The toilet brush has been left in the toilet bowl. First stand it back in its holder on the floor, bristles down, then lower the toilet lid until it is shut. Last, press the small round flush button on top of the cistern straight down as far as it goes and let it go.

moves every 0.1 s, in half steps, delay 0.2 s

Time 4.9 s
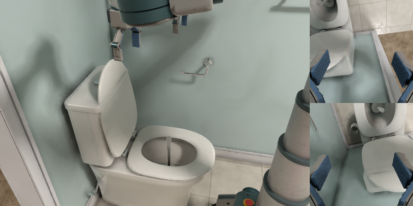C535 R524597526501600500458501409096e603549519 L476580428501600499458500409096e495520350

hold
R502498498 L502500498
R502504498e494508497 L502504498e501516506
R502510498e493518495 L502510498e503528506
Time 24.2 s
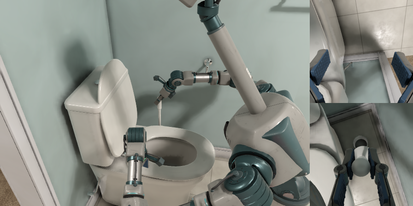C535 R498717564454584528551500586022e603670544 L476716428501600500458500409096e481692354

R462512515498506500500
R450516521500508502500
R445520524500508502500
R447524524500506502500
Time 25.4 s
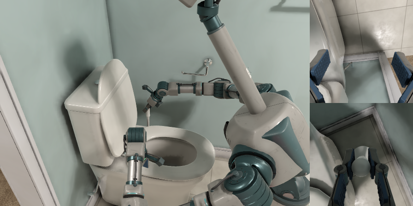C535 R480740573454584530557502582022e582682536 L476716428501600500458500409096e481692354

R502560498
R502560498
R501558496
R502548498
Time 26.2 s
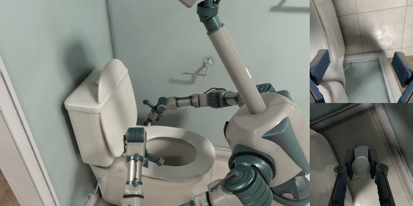C535 R480763573455584530557502582022e576691529 L476716428501600500458500409096e481692354

hold
hold
R502496498500500500531
R500496498
hold
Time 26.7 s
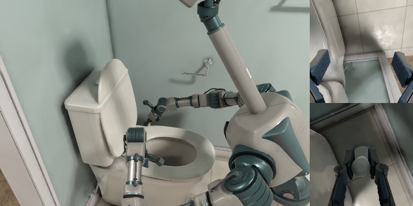C535 R480764573455584530557502582024e576691529 L476716428501600500458500409096e481692354

hold
hold
hold
hold
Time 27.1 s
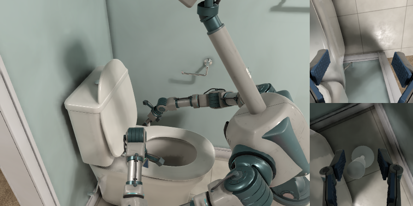C535 R480764573455584530557502582053e576691529 L476716428501600500458500409096e481692354

hold
hold
hold
hold
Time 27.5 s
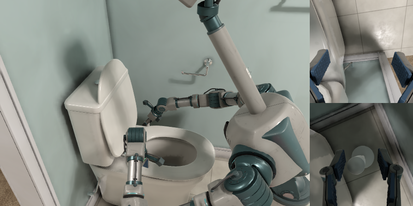C535 R480764573455584530557502582053e576691529 L476716428501600500458500409096e481692354

hold
hold
R503484495
R507470493
R511450492
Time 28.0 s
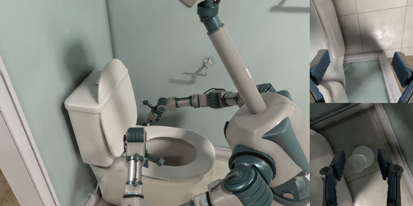C535 R480763572455584530557502582053e576691529 L476717428501600500458500409096e481692354

R515434492
R519418493500502500500
R523408493500506500503
R525398492502508502500
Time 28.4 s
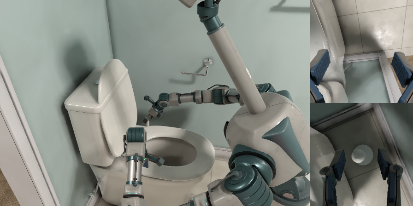C535 R483750571455584531558501582053e584686535 L476716428501600500458500409096e481692354

R529392494502508502505
R529392494502510502500
R529392494502510502500
R527390490500510502500
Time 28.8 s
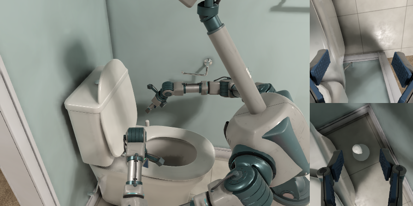C535 R489728570456582535563501577059e592678540 L476716428501600500458500409096e481692354

R524392486498510502506
R520392481499510504500e508462511
R515392478497510506503
R510390472493512511500
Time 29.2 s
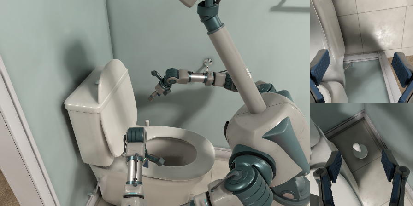C535 R494706567456581539569503573065e597670543 L476716428501600500458500409096e481691354

R505392465491512511504
R500394460490512514500
R496396454488512516504
R493396452488512518500
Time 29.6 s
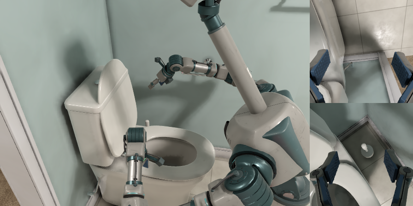C535 R495683560452579538574513566072e597664545 L476717428501600500458500409096e481691354

R493396452488512518505
R493398452488512516500
R493400452488510516504
R491400451488510518500
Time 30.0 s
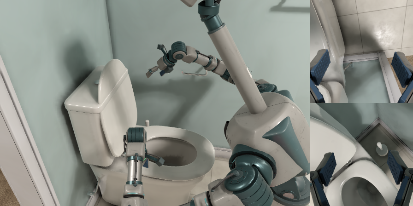C535 R493661551446576536577529556082e590659545 L476716428501600500458500409096e481691354

R489398451486512518504
R481402450482516519500
R471406450478518517500
R456416448472518516503e428454476
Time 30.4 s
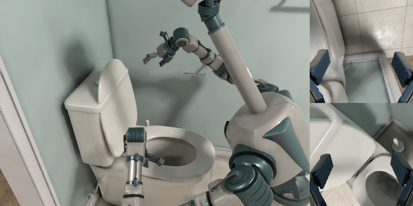C535 R490640540439572534577545545091e579653543 L476716428501600500458500409096e481691354

R442422448464520517505e429448472
R428436450458524518500e426458464
R416452451452524517500e419474455
R407466455450524515500
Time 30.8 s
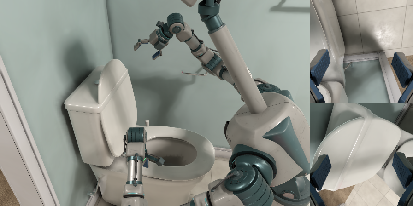C535 R478624530435572525576563518096e563642537 L477716428501600500458500409096e481691354

R404476461449524513500
R411486468453520513500
R423494472459518512500
R447498483471512508500
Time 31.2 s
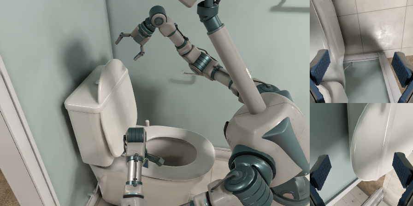C535 R457619521432572509570569479096e547638525 L476716428501600500458500409096e481691354

R468498490483508506500
R487496496493504505500
hold
hold
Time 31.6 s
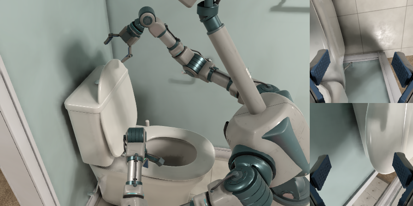C535 R449619519429571503565567464096e542637521 L476716428501600500458500409096e481691354

R502498500
hold
R502498500
hold
R504498499
hold
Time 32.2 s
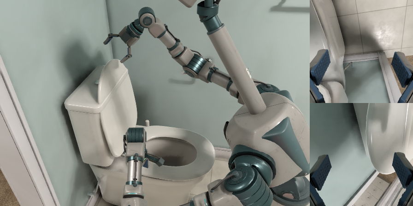C535 R449619519429570503565567464096e543638521 L476716428501600500458500409096e481691354

hold
hold
R500506500
R498518500
R494536501
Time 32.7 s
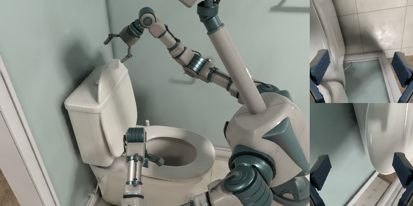C535 R449619519429570503565567464096e543638521 L476716428501600500458500409096e481691354

R490552499
R488562500
R490564501
R496564501
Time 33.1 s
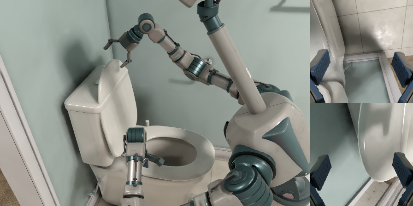C535 R447629519429570503565567464096e544646522 L476716428501600500458500409096e481692354

R510558497500500500494
R545528490498496500500
R582494482496492501486
R602486482492492499500
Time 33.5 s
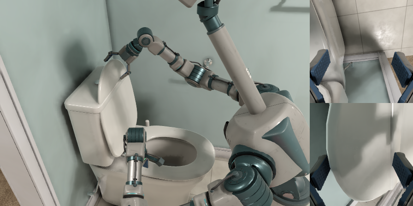C535 R448642519428570503565568465092e548656526 L476717428501600500458500409096e481691354

R607492485490490497488
R608494489486488500500
R610500491484484500491
R610508493484482500500
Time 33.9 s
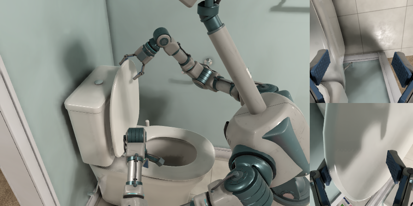C535 R469640515428569495566566465072e561662534 L476717428501600500458500409096e481692354

R608516495482480499497
R607524497482476499500
R605530499484472500497
R601538500488472500500
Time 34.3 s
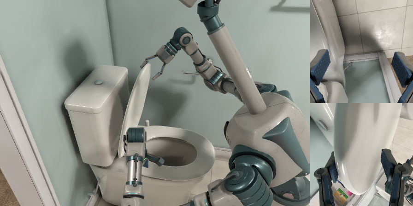C535 R492643514429567477570562466063e579671540 L476716428501600500458500409096e481691354

R599546500490472501500
R593554499492472501500
R588560496496472501500
R583568488502474502500
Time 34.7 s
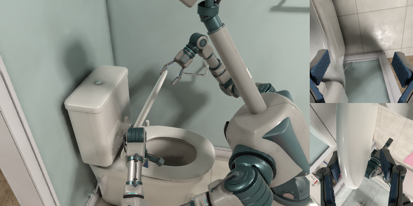C535 R514652514435563458575561475060e601682539 L476716428501600500458500409096e481692354

R578574483506476501500
R572578482510480501500e571554456
R570580478514484502503e578548451 L500498498
R565584477515488506500e576554437
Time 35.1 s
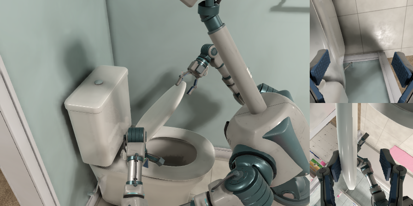C535 R531668512442563448577563490060e617694531 L477716428501600500458500409096e481691354

R559586477515490508500e581548428
R556588480516490510500e577548416
R552588481516492512503
R542588484516494510500
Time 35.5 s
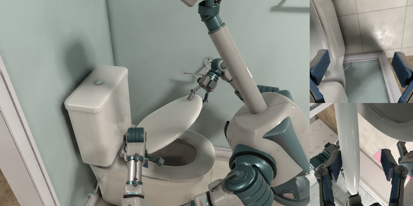C535 R545687507442565451573568504063e635706514 L476716428501600500458500409096e481691354

R537582487514496510500
R533578489514498510500
R529574492513498508504
R523572493513498506500
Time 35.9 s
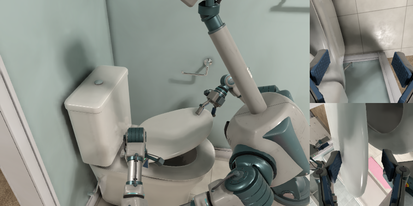C535 R554706504438564455566574514066e646715491 L476716428501600500458500409096e481691354

R519572493513498506500e519510431
R515566494513498504500e510508440
R511560494512498502503
R507540495510500503500
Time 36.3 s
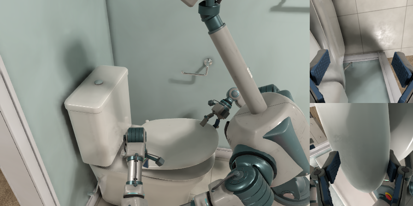C535 R559722503435564460562576522070e651717475 L476717428501600500458500409096e481691354

R506524497506500501500
R504508497
hold
hold
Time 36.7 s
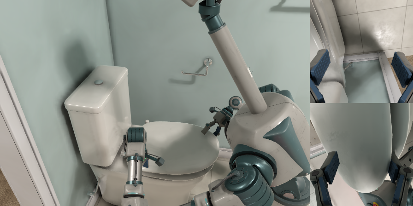C535 R560731502434566463560575527073e652717469 L476717428501600500458500409096e481691354

R504498501
R508504503
R510508503
R508508503502500500500
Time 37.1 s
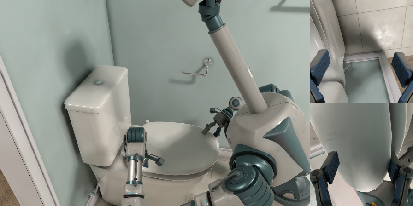C535 R561732503434566463560575526073e653717469 L476716428501600500458500409096e481691354

R504508501
R502508500
R502508500
R502506500
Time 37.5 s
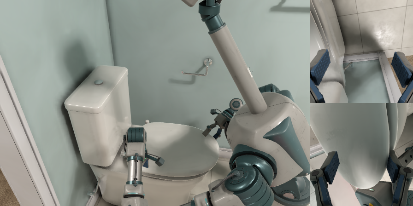C535 R562735503434566463560575527073e653716468 L476716428501600500458500409096e481691354

R500506498
R500506498
R506508501
R513508504e497504496
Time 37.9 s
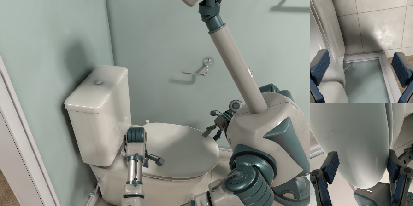C535 R562738503434566463560575527073e653717467 L476716428501600500458500409096e481691354

R515506506
R513502504
R510500503
hold
